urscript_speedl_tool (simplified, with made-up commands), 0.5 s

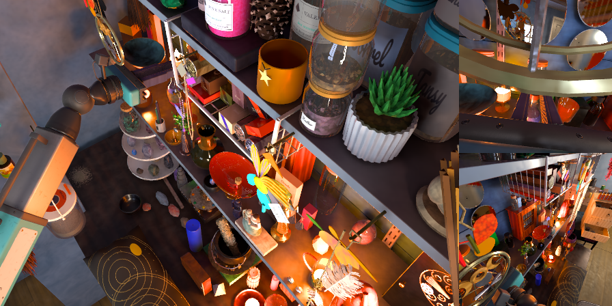R -160 707 852, 76 17 62, 63 0 -77, 20. Camera 1274, 0 79 62, 100 0 0

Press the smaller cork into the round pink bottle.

speedl(in_tool([0.001, 0.000, -0.002, 0.00, 0.00, 0.00]), a=5)
rq_move(189)
